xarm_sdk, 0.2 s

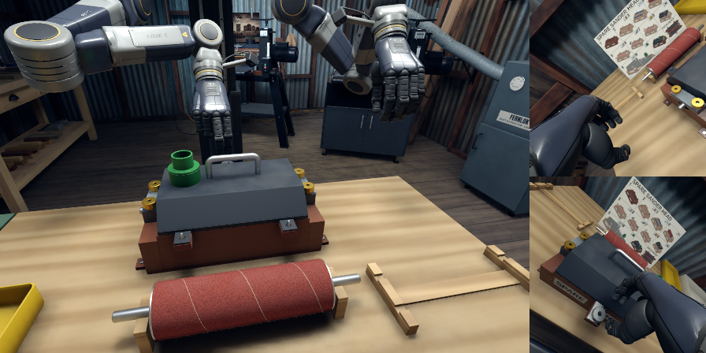R 331 -3 156, 0 -1 -100, 100 4 0, 32, tips 15 23 124, 24 71 125, 6 71 125, -10 40 66, -22 39 60. L 423 322 240, 0 0 -100, -99 13 0, 37, tips 14 -21 124, 21 -73 125, 4 -73 125, -12 -74 122, -28 -76 109. Base. Camera 931 -14 397, -86 16 -48, 18 98 0
right.set_servo_cartesian([330.7, -3.0, 155.5, -179.8, 0.3, 92.1])
right.set_gripper_position(286)
right.move_thumb(15.1, 23.2, 124.3)
right.move_index(23.6, 70.5, 125.4)
right.move_middle(6.0, 70.5, 125.2)
right.move_ring(-10.0, 39.9, 66.4)
right.move_little(-21.6, 39.0, 59.7)
left.set_servo_cartesian([422.6, 322.2, 240.0, -180.0, 0.0, -97.3])
left.set_gripper_position(331)
left.move_thumb(14.4, -20.8, 124.1)
left.move_index(20.9, -73.1, 125.5)
left.move_middle(4.1, -73.3, 125.3)
left.move_ring(-12.4, -73.9, 121.7)
left.move_little(-27.5, -75.8, 109.2)
base.move(0.0, 0.0, 0.0)

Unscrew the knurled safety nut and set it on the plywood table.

right.set_servo_cartesian([327.0, 5.2, 138.6, -180.0, 0.0, 92.5])
right.set_gripper_position(285)
right.move_thumb(15.2, 22.9, 124.4)
right.move_index(23.6, 70.7, 125.4)
right.move_middle(6.0, 69.8, 125.2)
right.move_ring(-10.1, 40.0, 66.0)
right.move_little(-21.4, 39.1, 60.0)
left.set_servo_cartesian([418.4, 325.8, 236.1, -179.9, -0.1, -97.7])
left.move_thumb(14.6, -20.4, 124.2)
left.move_index(20.9, -73.3, 125.5)
left.move_middle(4.1, -73.6, 125.2)
left.move_ring(-12.4, -73.8, 121.7)
left.move_little(-27.5, -75.6, 109.2)
base.move(-0.1, 0.1, 0.0)
